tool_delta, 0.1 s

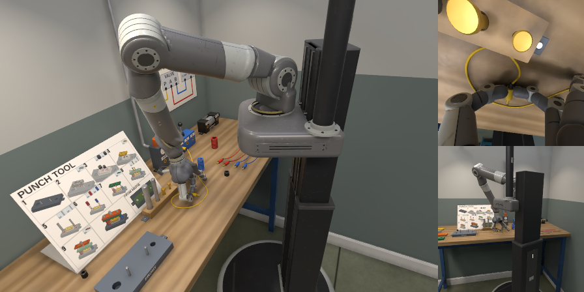R -153 689 805, 19 98 1, 17 -4 98, 6, tips 0 -17 156, 30 120 161, 0 12 158, -30 106 171. Base. Camera 693, -3 50 87, 100 6 0

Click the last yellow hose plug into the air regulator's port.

R499497498504499499494t500519488i500491507m500471480r500495503 B500500500
